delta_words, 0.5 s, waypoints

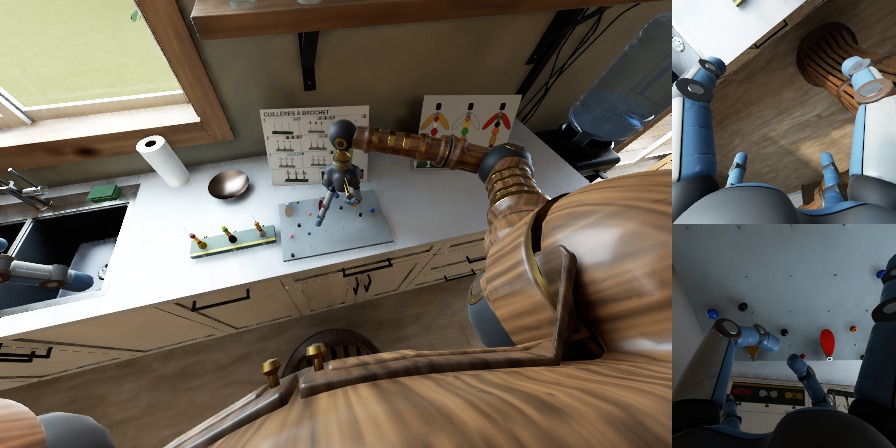R 22 677 549, 1 100 0, -83 0 56, 22, tips 0 -21 163, 146 0 158, 0 21 163, -144 0 159. L -412 265 41, 0 100 0, 90 0 44, 195, tips 0 110 179, 110 0 179, 0 -110 179, -110 0 179. Base. Camera 749, 0 84 54, 100 0 0

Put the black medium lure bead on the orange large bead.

R down 62 tipaway 0 open 1t500501500i500500500m500500500r498500498 L right 0r500500500 B500500500
